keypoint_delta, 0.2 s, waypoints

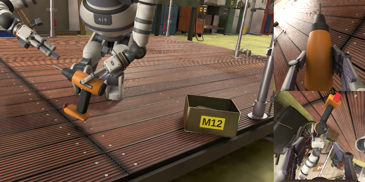R -318 215 1053, 86 45 -25, 2 45 89, 72. L -165 309 1004, -80 58 -17, 11 41 90, 60. Camera 502, 3 31 95, 100 -9 0

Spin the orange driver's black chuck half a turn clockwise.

R482484503501500502501500502 L445491495530524501511532523
